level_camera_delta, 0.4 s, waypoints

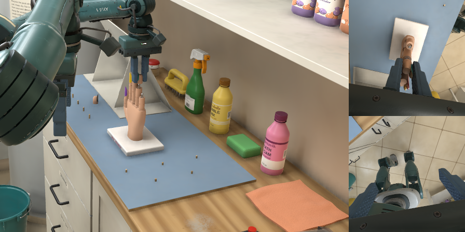R -168 386 807, 0 100 0, 13 0 -99, 110. L -61 512 1340, 2 100 0, -89 2 -45, 18. Base. Camera 735, 3 42 91, 100 -7 0

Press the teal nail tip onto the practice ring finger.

R500500500 L500517500500500500482 B500500500
